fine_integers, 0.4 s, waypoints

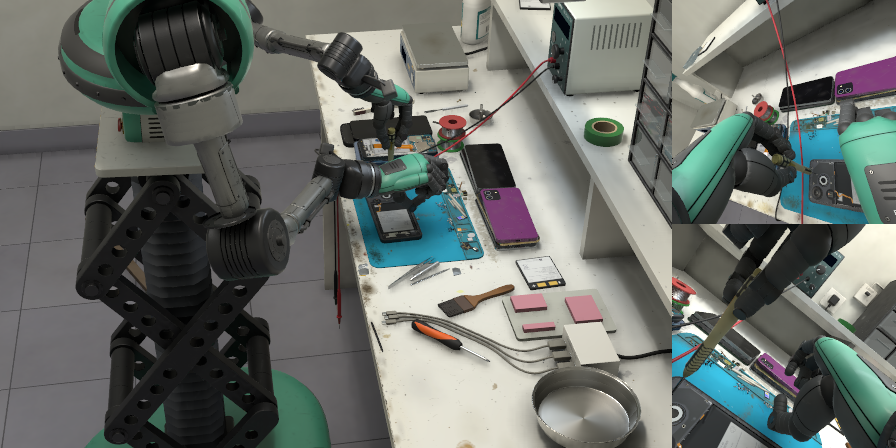R 427 52 814, 60 12 -79, 77 16 62, 15, tips 17 26 106, 17 68 108, 7 44 74, -10 40 66, -21 39 59. L 363 136 883, 0 1 -100, -84 -54 0, 6, tips 15 -36 124, 23 -57 125, 6 -58 125, -10 -41 60, -22 -40 54. Base. Camera 75 -1509 1888, 9 81 -58, 99 -12 -1
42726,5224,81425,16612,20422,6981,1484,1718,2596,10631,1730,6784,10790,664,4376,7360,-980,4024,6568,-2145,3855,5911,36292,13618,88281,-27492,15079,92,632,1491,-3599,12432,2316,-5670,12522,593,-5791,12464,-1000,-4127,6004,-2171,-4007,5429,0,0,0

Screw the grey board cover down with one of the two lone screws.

42728,5232,81425,16612,20423,6980,1497,1731,2513,10662,1692,6807,10783,665,4377,7369,-985,4022,6578,-2122,3858,5917,36329,13703,88251,-25009,18952,201,0,1591,-4399,12232,2316,-5270,12422,594,-5388,12363,-1000,-4227,5804,-2071,-4107,5229,-15,2,1
